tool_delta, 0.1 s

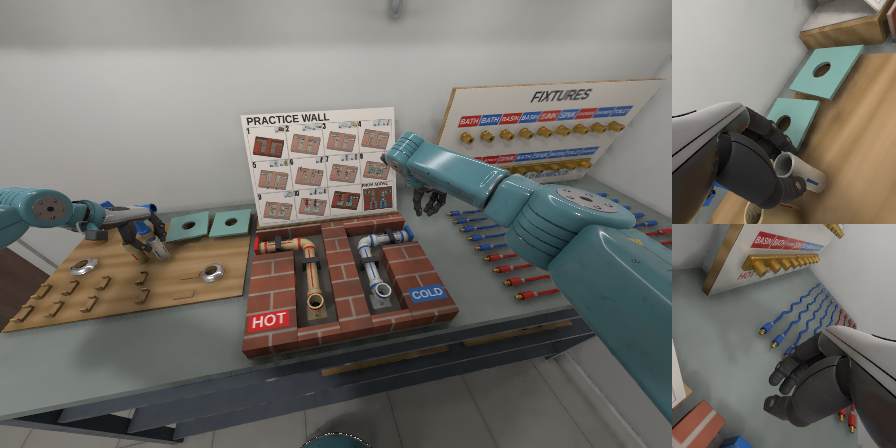R 251 409 491, 3 100 -1, 96 -2 28, 11, tips 16 34 124, 24 60 125, 7 60 125. L -477 432 394, -1 100 0, -18 -1 -98, 21, tips 16 -29 124, 24 -65 126, 6 -64 125. Base. Head 0 43. Camera 507, 0 68 73, 100 0 0

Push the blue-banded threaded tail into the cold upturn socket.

R500500500500500500501t500500500i500500500m500499500 L500500500500500500485t502485495i499509497m500508497
